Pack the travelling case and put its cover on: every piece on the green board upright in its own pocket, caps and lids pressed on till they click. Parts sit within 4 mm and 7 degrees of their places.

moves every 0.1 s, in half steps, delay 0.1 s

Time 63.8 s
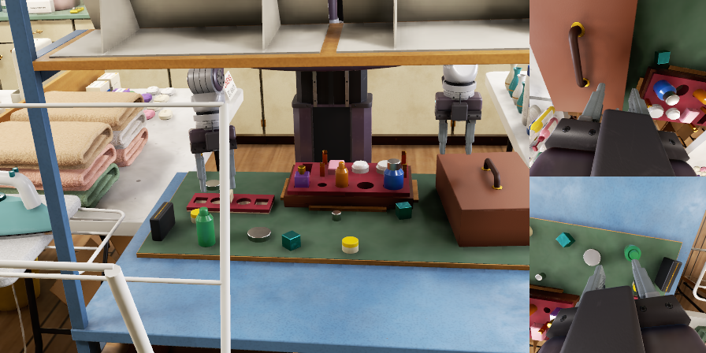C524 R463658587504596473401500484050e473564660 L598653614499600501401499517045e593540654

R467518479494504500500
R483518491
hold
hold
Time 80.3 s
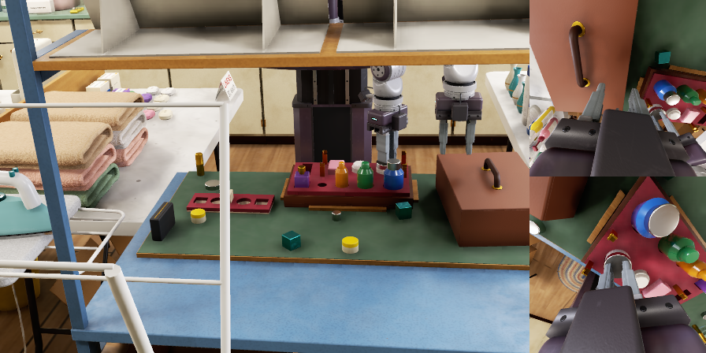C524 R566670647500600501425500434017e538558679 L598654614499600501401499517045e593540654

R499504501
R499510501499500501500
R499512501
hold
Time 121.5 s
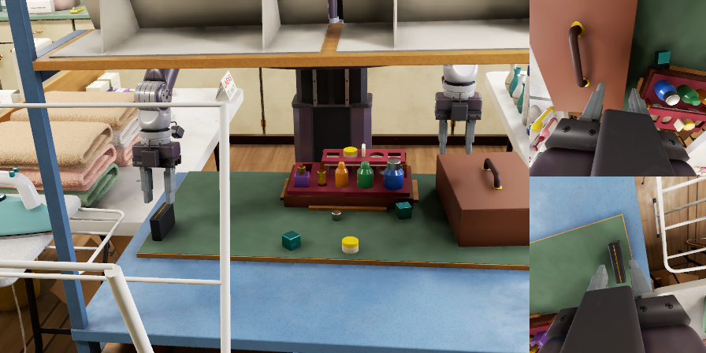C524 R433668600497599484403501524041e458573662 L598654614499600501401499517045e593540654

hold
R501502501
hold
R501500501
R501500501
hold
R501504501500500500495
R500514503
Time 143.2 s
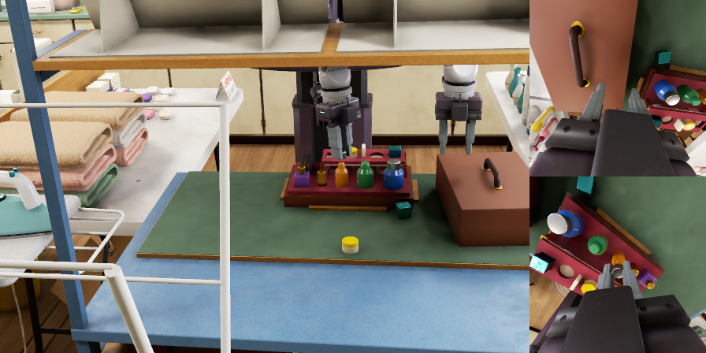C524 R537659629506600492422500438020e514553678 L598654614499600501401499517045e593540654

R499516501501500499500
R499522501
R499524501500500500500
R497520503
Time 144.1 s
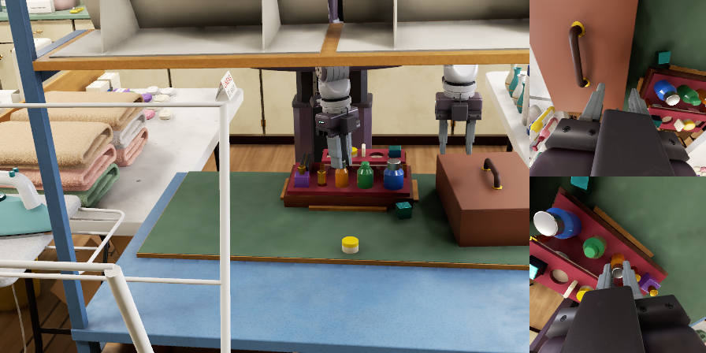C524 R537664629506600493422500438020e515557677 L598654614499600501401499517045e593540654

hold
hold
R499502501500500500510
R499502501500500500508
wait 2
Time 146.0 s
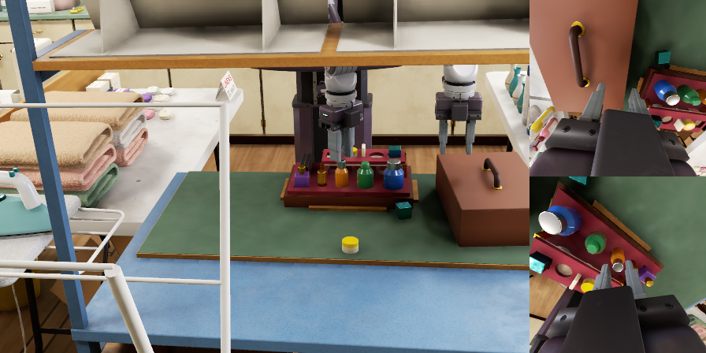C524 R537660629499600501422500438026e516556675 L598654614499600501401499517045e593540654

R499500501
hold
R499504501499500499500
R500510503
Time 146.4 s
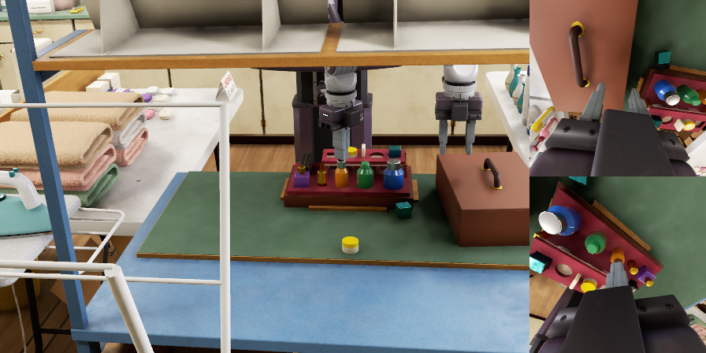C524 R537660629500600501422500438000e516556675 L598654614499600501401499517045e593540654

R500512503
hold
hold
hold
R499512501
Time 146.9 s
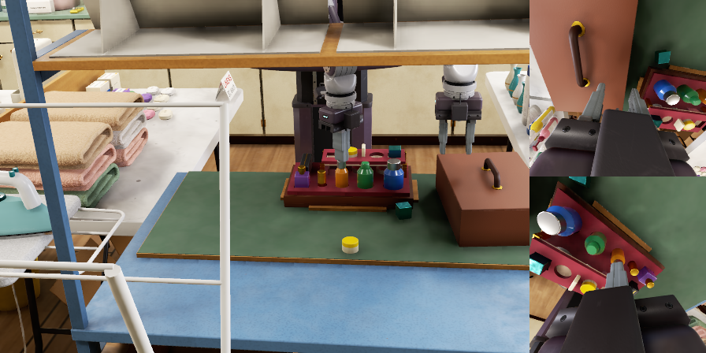C524 R537661629500600501422500438000e516557675 L598654614499600501401499517045e593540654

R497518503
R498522504
R497528503
hold
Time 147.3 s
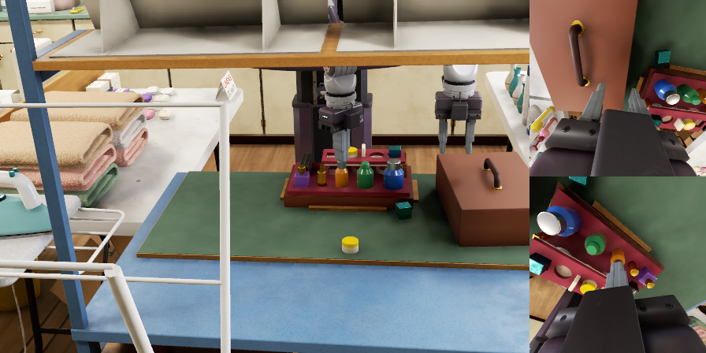C524 R537661629500600500422500438000e516557675 L598653614499600501401499517045e593540654

hold
R497518503
R497512503
R497508503
R497506503
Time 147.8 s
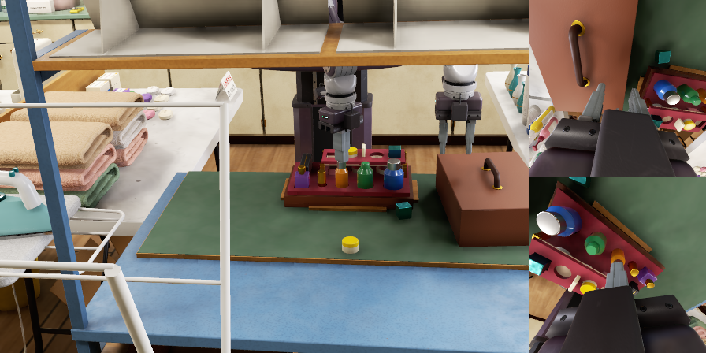C524 R537661629500600501422500438000e516557675 L598654614499600501401499517045e593540655

hold
hold
R487494504500500500540 L504504516500498500493
R472482505500502500540 L508510534
R448480506499504501540 L511514553
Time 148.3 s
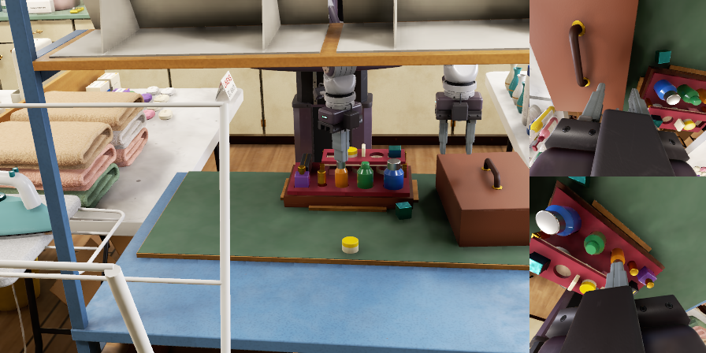C524 R535660629500600501422501438018e514555676 L599654616499600501401499516045e594539655

R425486508499506501512 L517516570
R409490509500508500500e447480511 L519520581499498499500e510490510
R401492509500508500500 L522522587
R398494509500508500500 L522524590500498500500
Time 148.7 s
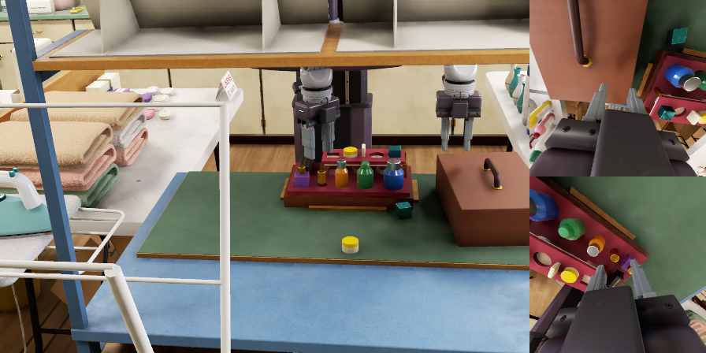C524 R518656631500600500419501442045e504550678 L603658631500600500401500516038e598537659

R398494512501508501500 L522528587
R399492510500508503500 L519544575500498500500
R398494509500508503500 L514560561
R408494508501508501500 L510564546501498499500
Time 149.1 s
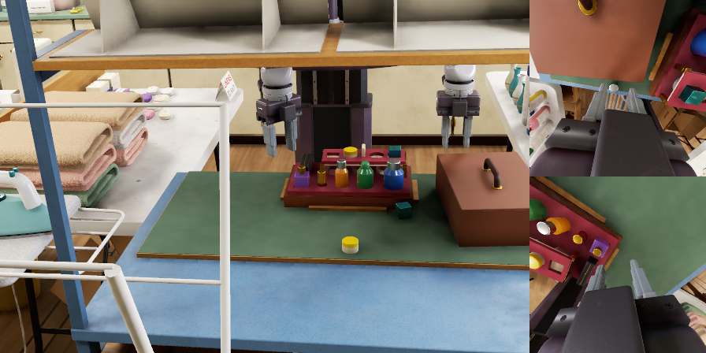C524 R497654632501600500415500447045e492546679 L608666648499600500401499514038e605541660

R425496508501506501500 L508560531
R445498506499504501500 L505548523
R463498505 L502532514
R482500504501502501500 L501516507
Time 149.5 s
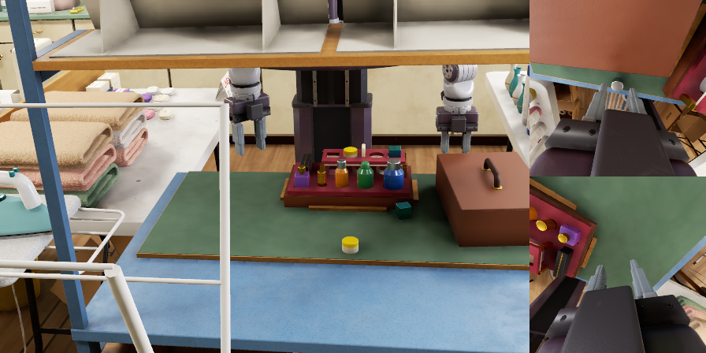C524 R482653634501600500413501450045e485545680 L609677654500600501401500514038e609551657

hold
Le483504546
R500500500
L499502501
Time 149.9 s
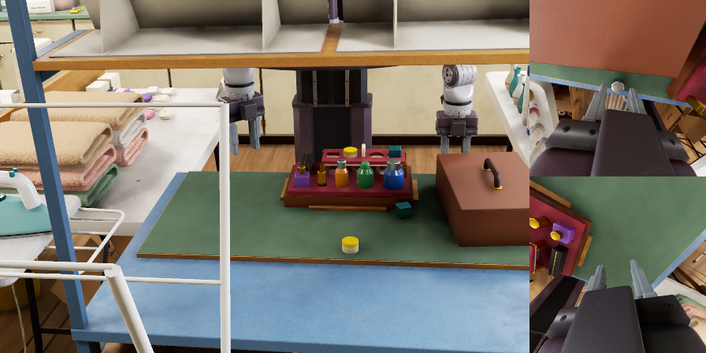C524 R481653634500600501413501451045e485545680 L609678655500600500401500514038e609551657

L499512501
L499522501
L500530500
L501534501
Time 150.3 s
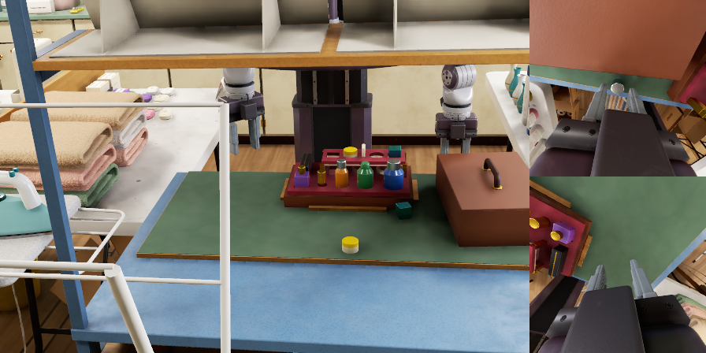C524 R481653634500600501413500451045e485545680 L609681655500600501401500514038e609555656

L500528503
L500518503
L499508501
hold
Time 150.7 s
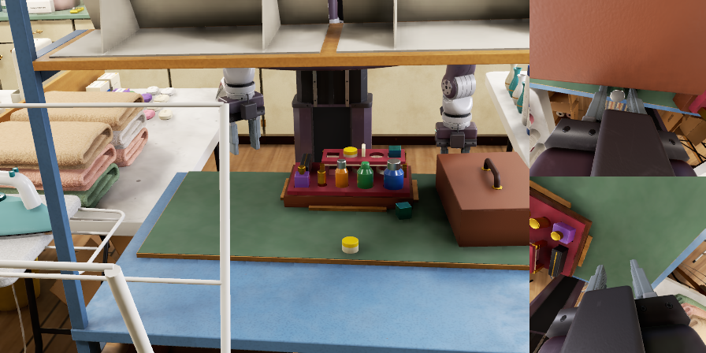C524 R481653634500600501413500451045e485545680 L609686655500600501401500514038e610559654

hold
hold
L500502503500500500479
hold
hold
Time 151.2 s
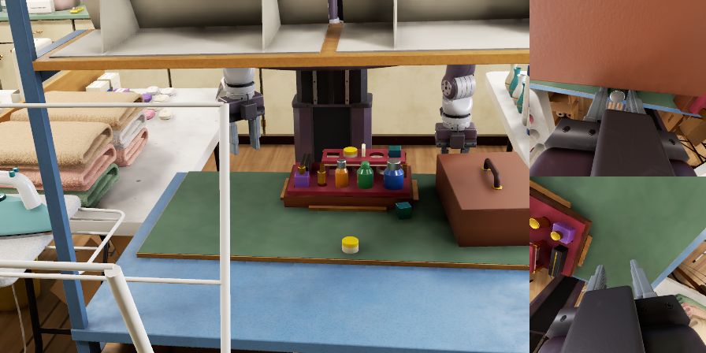C524 R481653634500600501413500451045e485545680 L609686655500600501401500514025e610559654

hold
L499494499
L496482498
L487466495
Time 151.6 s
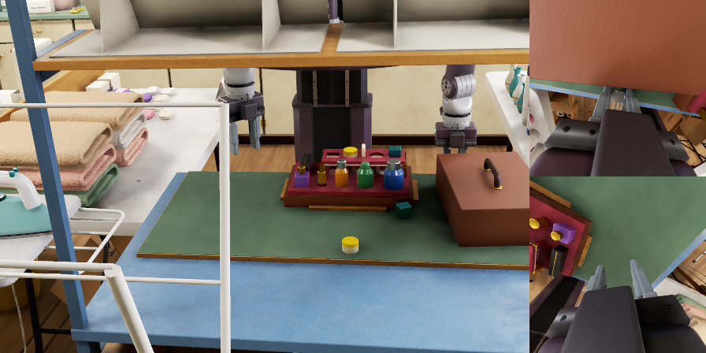C524 R481653634500600501413500451045e485545680 L609684654500600500401500514025e609557655

L473448492501502501500
L464436485501504501500
L459434483500504500500
L457434481500504500500
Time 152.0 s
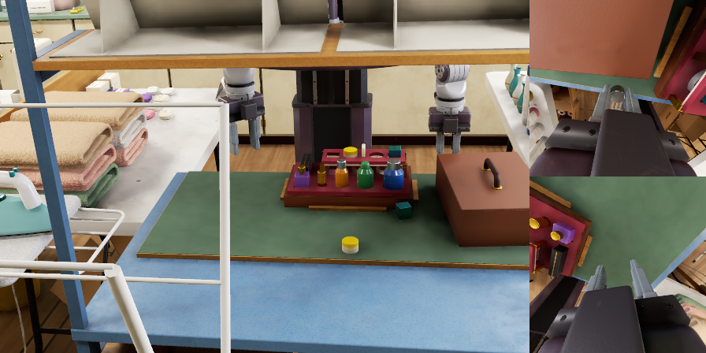C524 R481653634500600501413500451045e485545680 L602671651500600500401500516025e601545658

L444438476501506501500
L431446469500508500500
L417460463500508500500
L408474458501508501500
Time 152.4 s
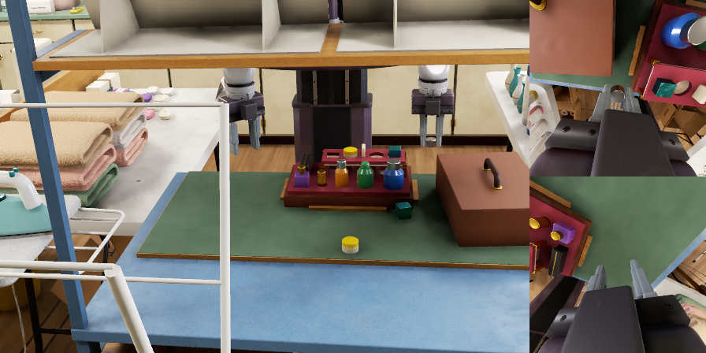C524 R481653634500600501413500451045e485545680 L588659645501600500402500521025e587534661

L405486455500510503500
L405492455500510503500
L405496455500510503500
L406500457499510501500
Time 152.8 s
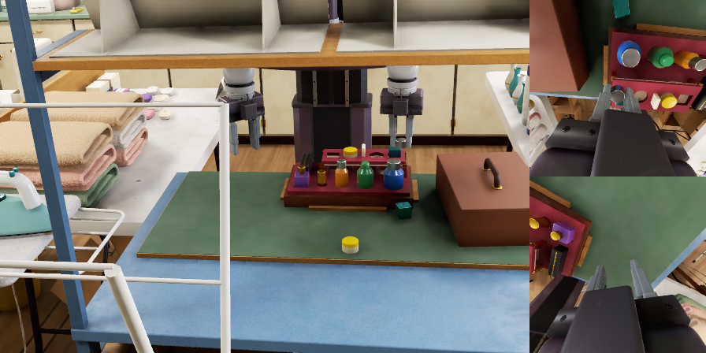C524 R481653634500600501413500451045e485545680 L567657635500600501404500528025e572535660

L415504462499508501500
L429508468499506501500
L450512476500504503500
L468512484500504503500
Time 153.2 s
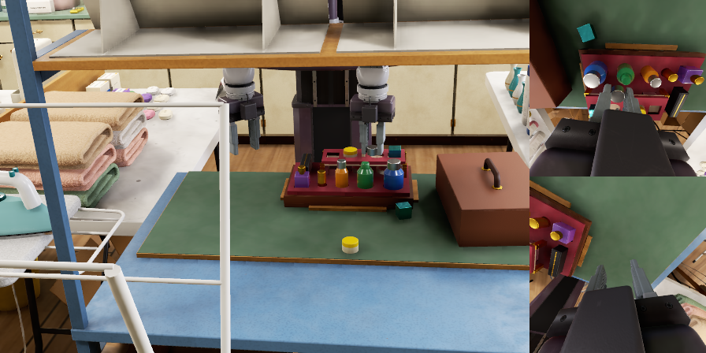C524 R480653634500600501413500451045e485545680 L552658628500600501405500532025e563539658

L482508492
hold
hold
hold
hold
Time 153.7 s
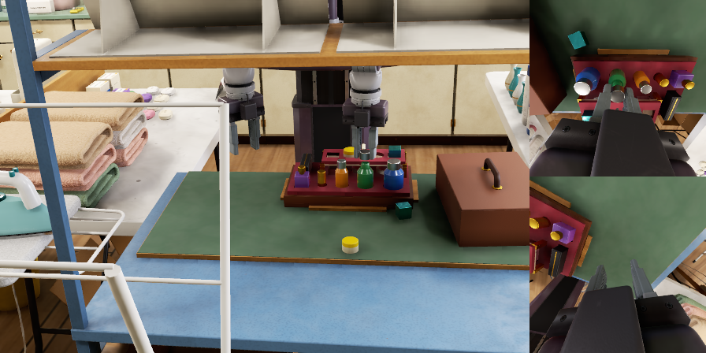C524 R480653634500600501413501451045e485545680 L550659627499600501406499533025e562540658

L501510501499500499500
L501518501
L501522501
L501524501
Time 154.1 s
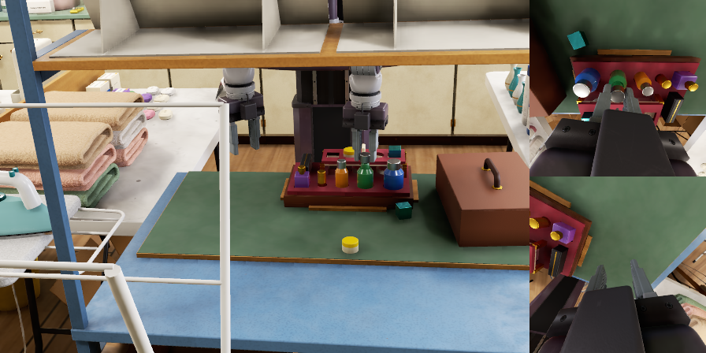C524 R480653634500600501413501451045e485545680 L550662627500600501406500533025e561543657

L500520500
L500514500
hold
hold
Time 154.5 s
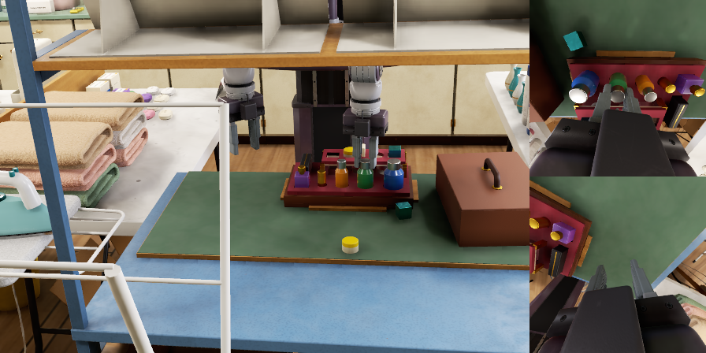C524 R480653634500600501413501451045e485545680 L550665627500600500406500533025e561545656

hold
L501502501500500500510
L501502501500500500508
hold
hold
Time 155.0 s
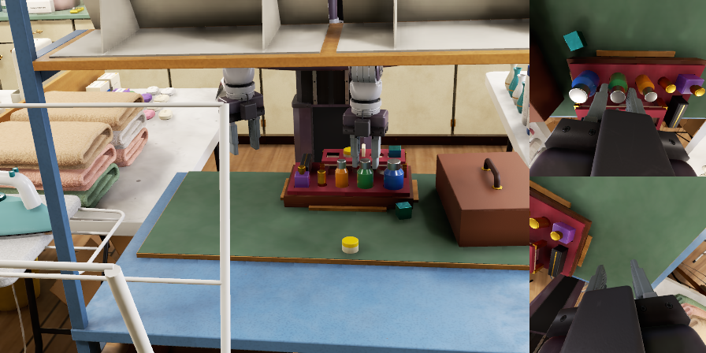C524 R480653634500600501413501451045e485545680 L550665627500600501406500533033e561545656

L500490503
L500472503
L501468501
hold
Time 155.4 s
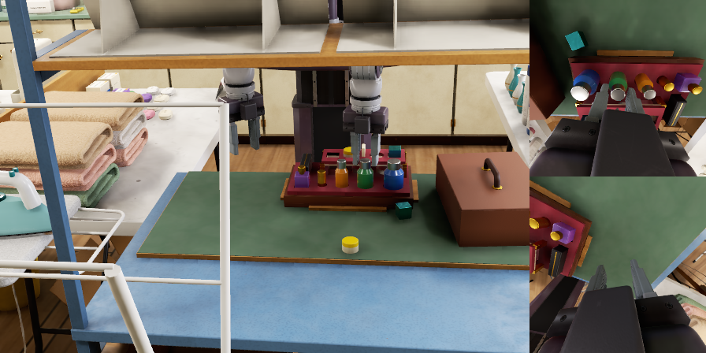C524 R480653634500600501413501451045e485545680 L550661627500600500406500533033e562541657

hold
hold
hold
L500500503500500500467
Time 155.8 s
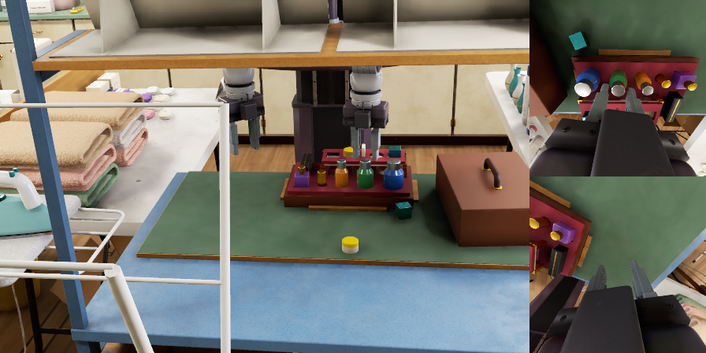C524 R480653634500600501413501451045e485545680 L550660627500600500406500533033e562541658

hold
hold
hold
L499506501
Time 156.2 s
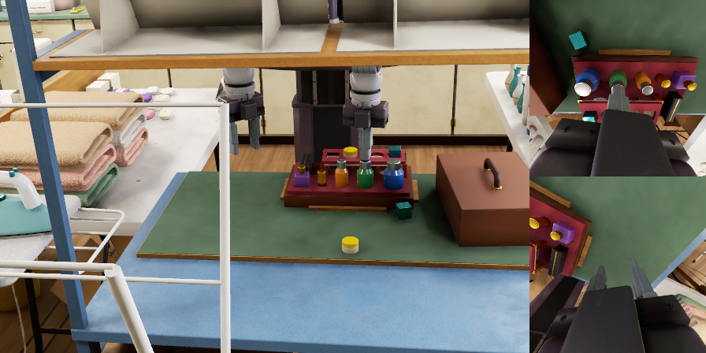C524 R480653634500600501413501451045e485545680 L550659627500600501406500533000e562541658

L499512501
L499512501
hold
hold
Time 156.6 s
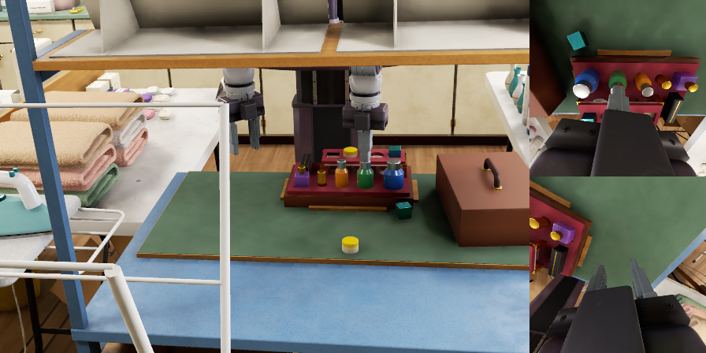C524 R480653634500600501413501451045e485545680 L550661627500600501406500533000e561542657

hold
L501510501
L501516501
L500522503
L500524500
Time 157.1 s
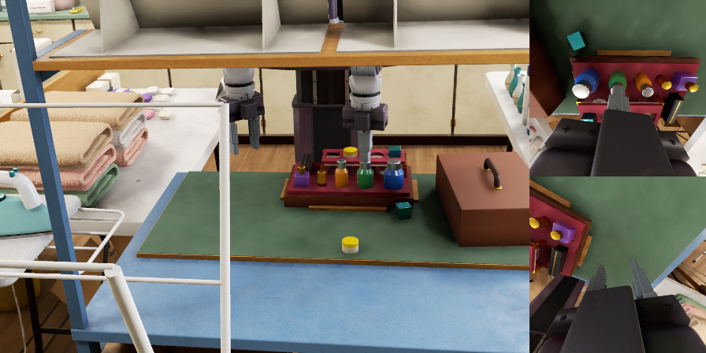C524 R481653634500600501413500451045e485545680 L550661627500600500406500533000e561542657

L501526501
L501524501
L500518503
L500512503
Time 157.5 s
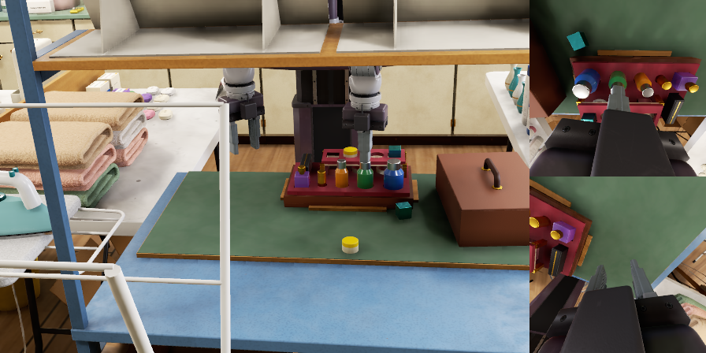C524 R480653634500600501413500451045e485545680 L550661627500600500406500533000e561542657

L501508501
L501504501
hold
hold
R484502504500504500500 L506492494500496500540
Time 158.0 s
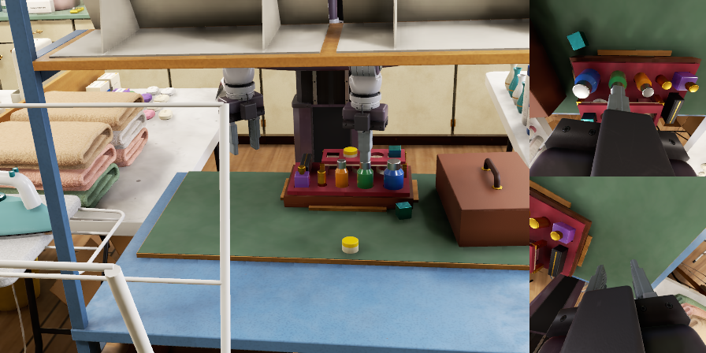C524 R480653634500600501413501451045e485545680 L550661627500600501406500533000e561542657

R466502508500510500500 L512482486500490500540
R449502510500514500500 L523482472500482500526
R440502513500516500500 L535492461499476499500
R450502511500514500500 L542502454499470499500
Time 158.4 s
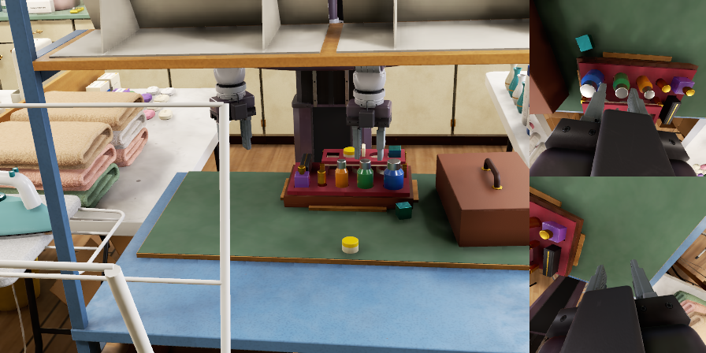C524 R472653635501600501409501458045e479545681 L554658622500600501403500524041e565541656

R466502508499510501500 L544510450500466500500
R483502502 L544536450500468500500
L541560453499470499500
L534568460497474500500
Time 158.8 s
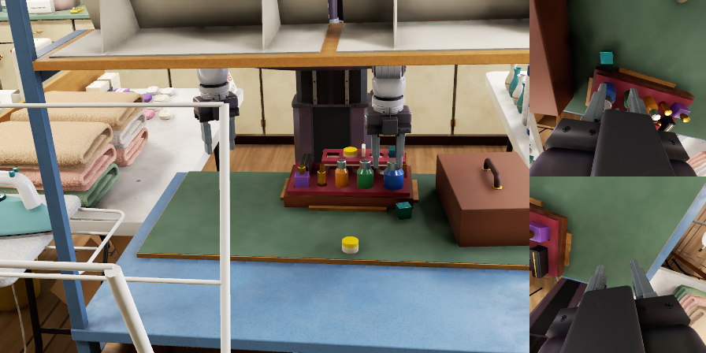C524 R466653636500600500407500463045e477545681 L563663611500600501400500500041e571551649

R500500503 L528560468497480500500
L519544479497486500500
L512532489499492499500
L504518496500496500500
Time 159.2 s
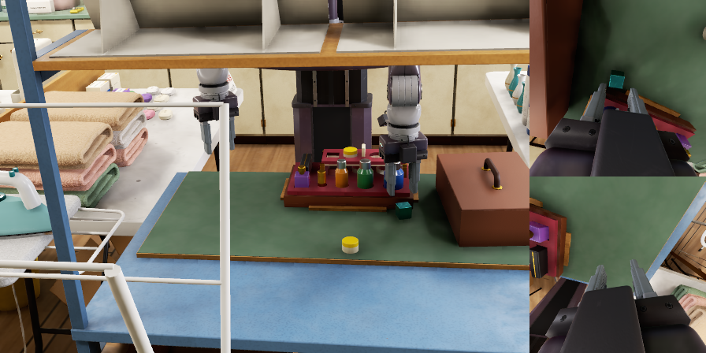C524 R466653636500600500407500463045e477545681 L568674605500600501401500486041e574561645

hold
R501502501
hold
hold
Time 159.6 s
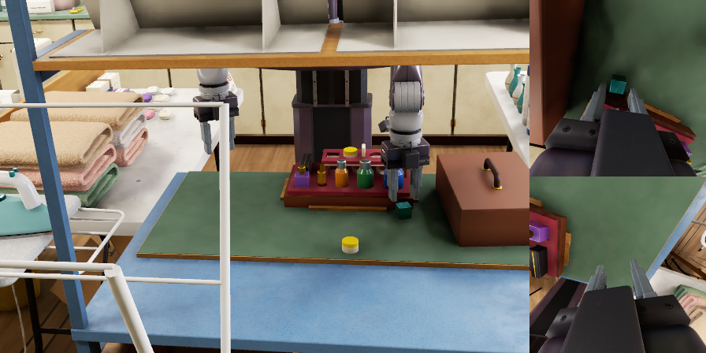C524 R466653636500600500407500463045e477545681 L568675604500600501401500485041e574562644

hold
L500512500
L501524501497502500500
L500532503
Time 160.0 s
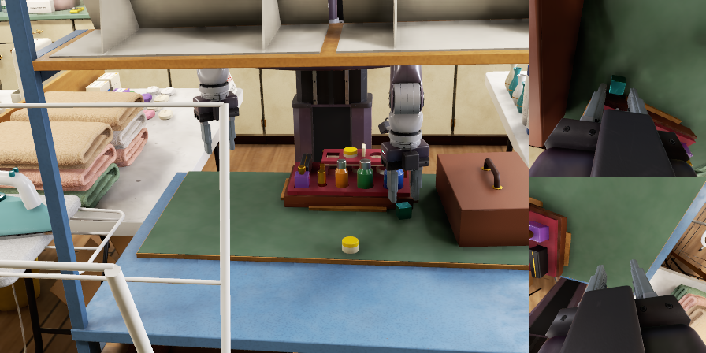C524 R466653636500600500407500463045e477545681 L568678604500600500401500485041e574564644

L500534503
L500528500
L501520501
hold
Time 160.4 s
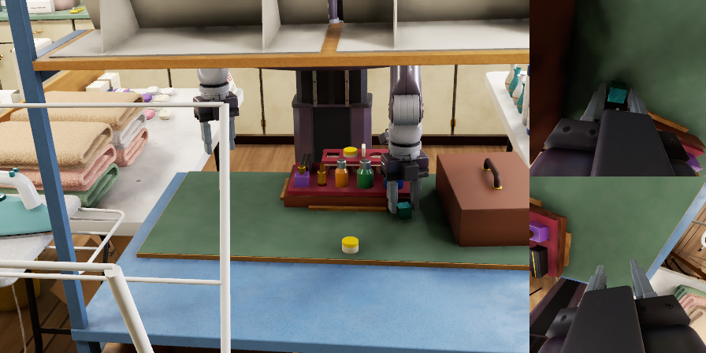C524 R466653636500600500407500463045e477545681 L568684604500600500401500486041e574569643

hold
hold
hold
L500502500500500500485
hold
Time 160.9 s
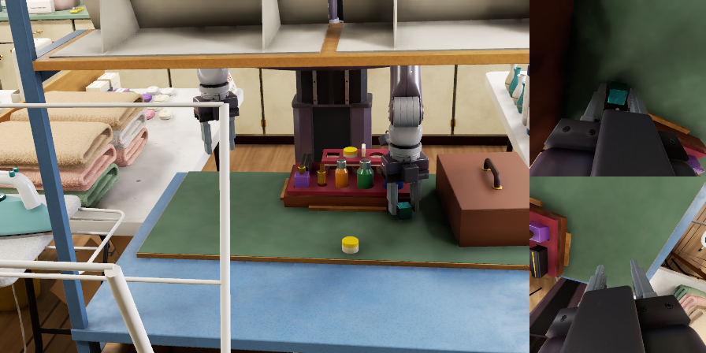C524 R466653636500600500407500463045e477545681 L568684604500600500401500486041e574569643

hold
L500500503
L500492503
L500480503500500500497
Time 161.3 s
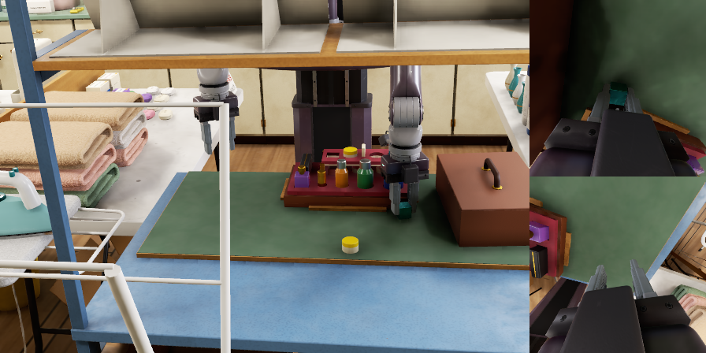C524 R466653636500600500407500463045e477545681 L568683604500600500401500486028e574568643

L497460506500496500500
L494438511500492500500
L488420520500486500500
L481408532501480501500
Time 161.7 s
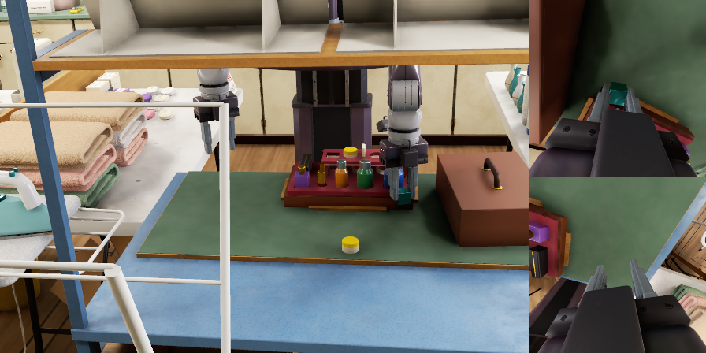C524 R466653636500600500407500463045e477545681 L567670606500600499402500480028e573556647

L473410542503472500500
L469422546503468500500
L466448549503466500500
L465476550500462500500
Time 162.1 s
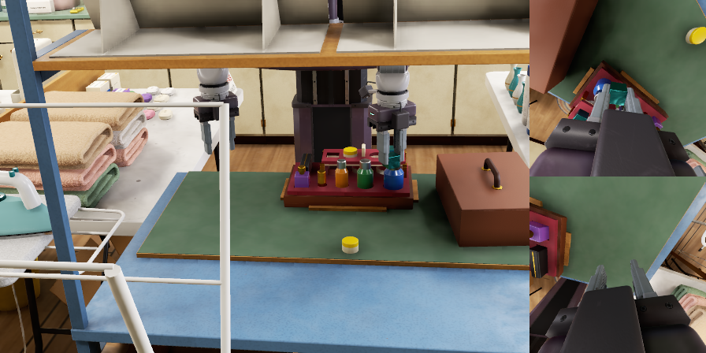C524 R466653636500600500407500463045e477545681 L561654615500600500409500458028e570540655

L463496551500462500500
L462500553501462501500
L462502553501462501500
L463502551500462500500
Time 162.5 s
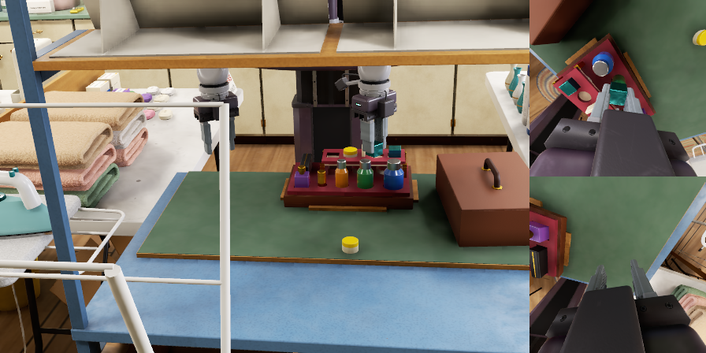C524 R466653636500600500407500463045e477545681 L552653626500600500425500434028e564536661

L466502551500462500500
L465502553501462501500
L465504553501462501500
L463506551501462501500
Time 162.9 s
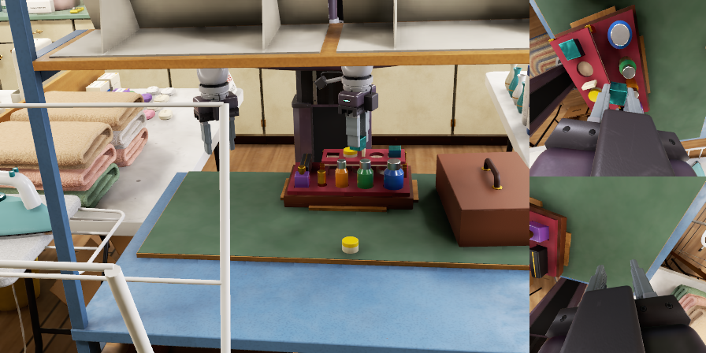C524 R466653636500600500407500463045e477545681 L545654637501600500447500415028e558534665

L463508551501462501500
L463508551500462500500
L466514549500464500500
L471520542500468500500
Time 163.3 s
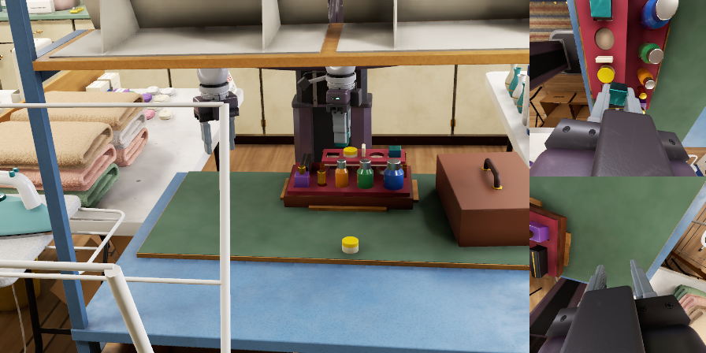C524 R466653636500600500407500463045e477545681 L537655648501600500473500404028e551534670

L479526531501478501500
L488530520501488501500
L494524508499494501500
L498512504
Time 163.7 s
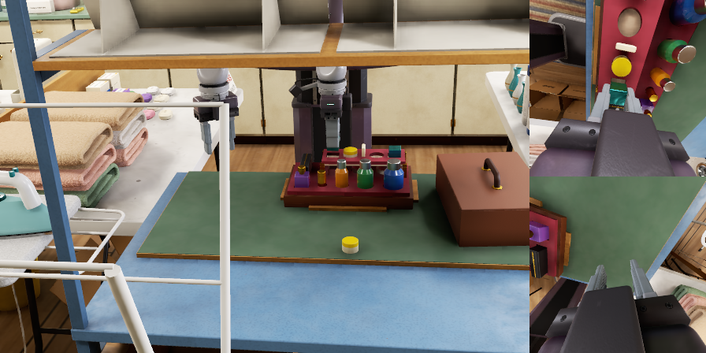C524 R466653636500600500407500463045e477545681 L534661652501600500484500401028e547537670

hold
L501502501
hold
L500504500
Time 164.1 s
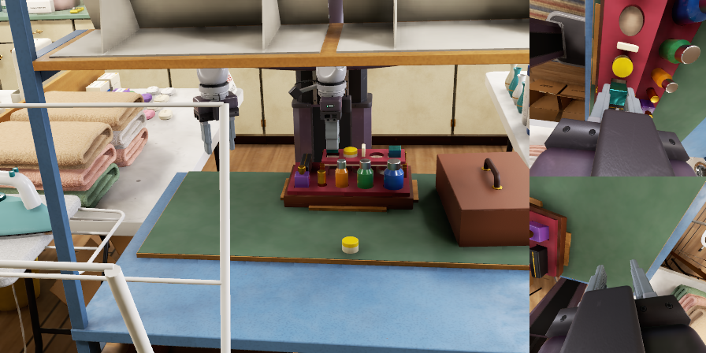C524 R466653636500600500407500463045e477545681 L534661653501600500484500401028e547538670

L500510500500498500500
L501516501
L501520501
L501518501
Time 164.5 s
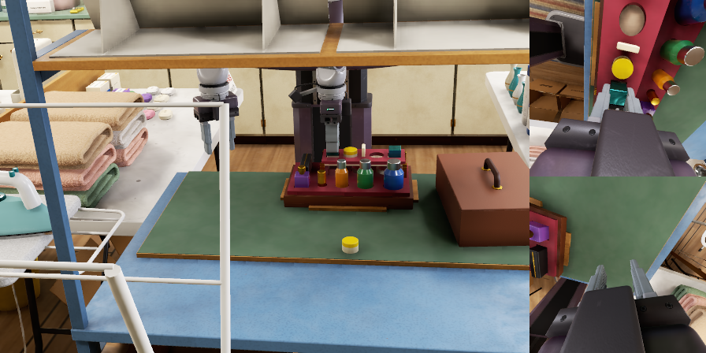C524 R466653636500600500407500463045e477545681 L534664653501600500485500401028e546540669

L500514500
L500508500
hold
hold
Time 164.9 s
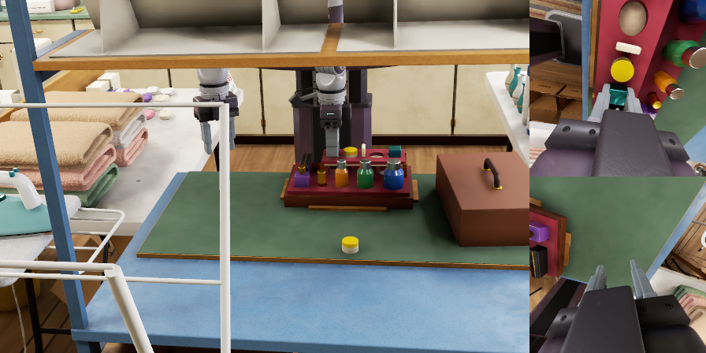C524 R466653636500600500407500463045e477545681 L534666652501600500485500401028e545542668

L501502501501500501517
hold
hold
hold
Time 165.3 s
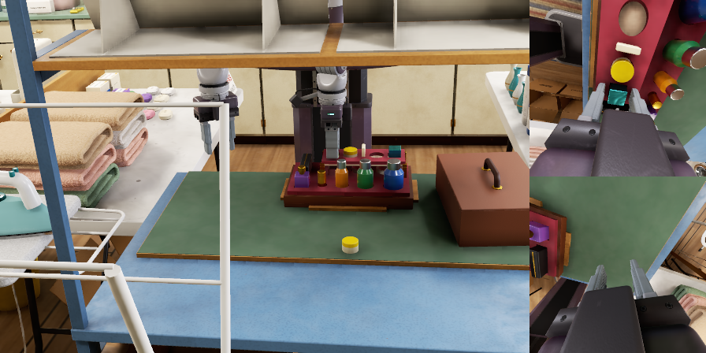C524 R466653636500600500407500463045e477545681 L534666652500600501485501401045e546542668

L500498503
L501484501499502499500
L502468496499504499500
L501458477497512500500
L502458459494520500500
